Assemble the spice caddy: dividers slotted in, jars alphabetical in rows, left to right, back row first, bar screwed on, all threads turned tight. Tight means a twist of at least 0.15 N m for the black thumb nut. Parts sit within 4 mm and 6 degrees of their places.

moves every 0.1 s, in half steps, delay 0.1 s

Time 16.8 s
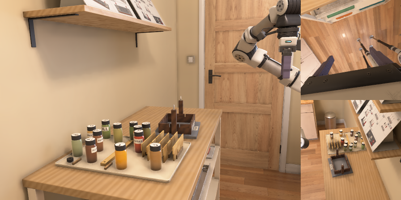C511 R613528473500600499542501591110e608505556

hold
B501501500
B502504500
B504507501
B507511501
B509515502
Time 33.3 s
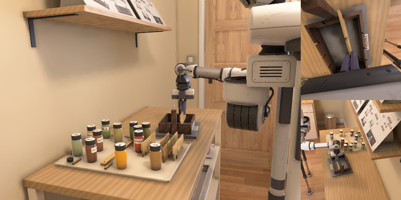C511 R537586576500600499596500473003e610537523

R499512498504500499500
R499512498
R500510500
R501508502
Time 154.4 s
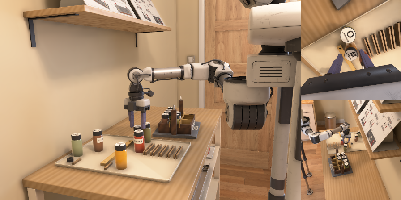C511 R480586524500600500583500444052e570527531

hold
hold
hold
R500498500502500499460
R500500500502500499460
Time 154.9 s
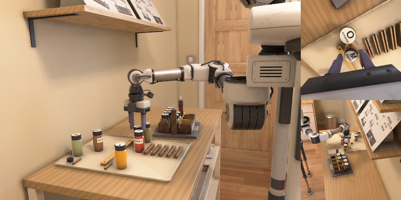C511 R480587524500600500583500444052e570528531

R500500500500500500460
hold
R500500500500500500460
R500500500500500500490
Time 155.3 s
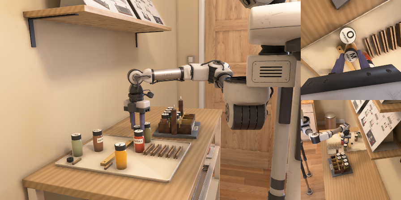C511 R480587524500600500583500444038e570528531

R500500500500500500490
R500500500500500500490
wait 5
R500476500
R500450500
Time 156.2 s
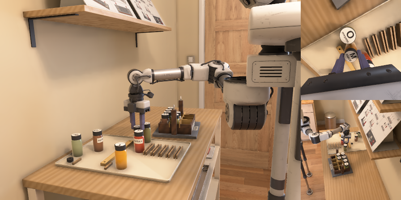C511 R480587524500600500583500444038e570527531

R501420502
R503402503
R504392505500502500500
R506396508
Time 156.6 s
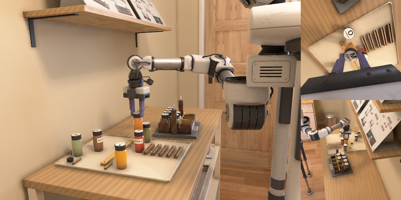C511 R480569524500600500583500444038e570521529

R518414519500504500500
R530440533500508500500
R548470554500512500500
R562492571500516500500
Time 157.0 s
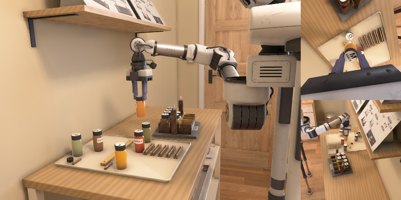C511 R485553529500600500580500440038e573513526

R569506580500518500500
R572508583500518500500
R572508583502520499500
R573508582502520499500
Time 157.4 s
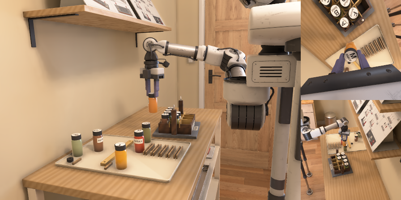C511 R500554546499600500572500431038e584516525

R572508580500518500500
R572508583500518500500
R572508583500518500500
R571508582500518500500
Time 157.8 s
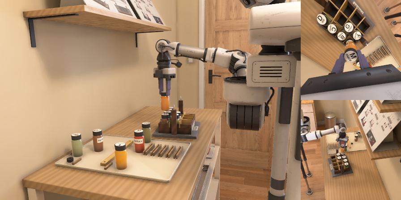C511 R515556564500600500562500421038e593518524

R568508579500518500500
R564506574502518499500
R551506559502514499500
R535506539502508499500
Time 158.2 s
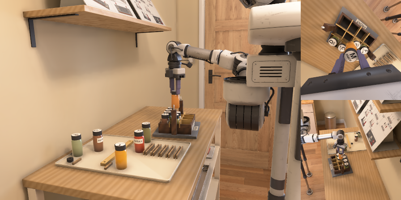C511 R529558580500600500551500414038e597521524

R517504520502504499500
R505500506
hold
hold
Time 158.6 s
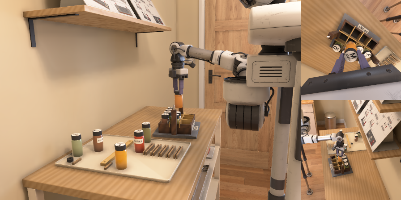C511 R532559584501600500549500413038e597521524

hold
R498518501
R497538500498500501500
R498548501
R498546501
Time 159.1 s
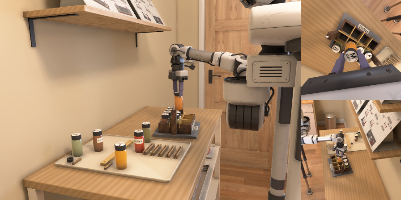C511 R532562584500600500549500413038e598523525

R500548500
R500554497
R500558500
R500558500
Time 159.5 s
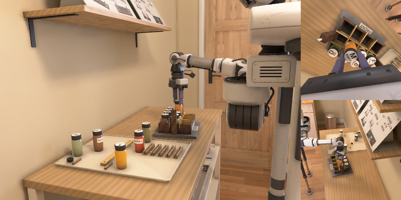C511 R532573584500600500549500413038e600528526

R500546500
R500532500
R500518500
R500510500
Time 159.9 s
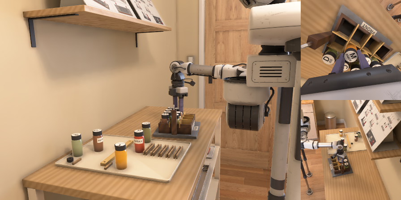C511 R532583584500600500549500413038e601533526

R500504500
hold
hold
R500500500500500500514
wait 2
